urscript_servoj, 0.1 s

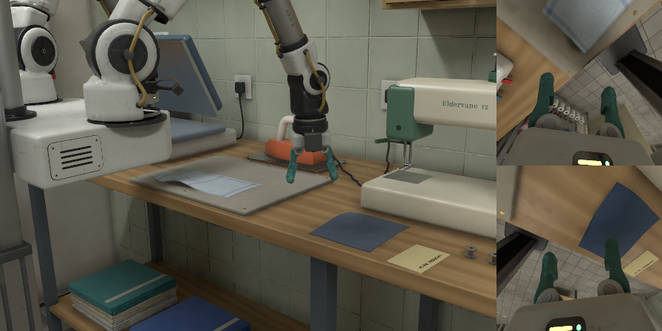R joints 24 34 2 120 -1 23 -66, 394 -309 107, 5 -1 -100, 70 -71 4, 72. L joints 18 21 14 130 -9 30 -56, 369 203 154, -1 -1 -100, -85 -52 1, 72. Torso joints 753. Camera -418 -912 395, 70 67 -25, 69 -73 -3
servoj([0.4136, 0.5938, 0.0362, 2.0974, -0.0161, 0.3988, -1.1449]) # right
rq_move(1) # right
servoj([0.3102, 0.3683, 0.2382, 2.2710, -0.1572, 0.5283, -0.9724]) # left
rq_move(1) # left
set_torso([0.753])

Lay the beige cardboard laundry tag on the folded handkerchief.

servoj([0.5386, 0.6492, 0.0168, 2.0113, 0.0304, 0.4159, -1.1538]) # right
servoj([0.3359, 0.3377, 0.2150, 2.2841, -0.1419, 0.5441, -0.9534]) # left
